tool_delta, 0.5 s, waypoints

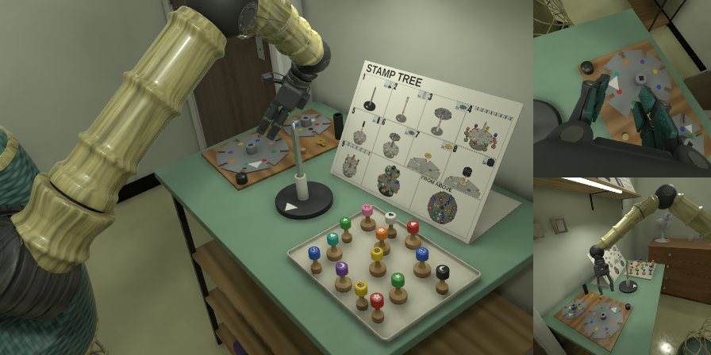R -91 654 1272, -57 81 13, 22 0 98, 50. Base. Camera 779, -8 54 84, 99 15 0

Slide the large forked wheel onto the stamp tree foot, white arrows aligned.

R548548575508500488500 B500500500
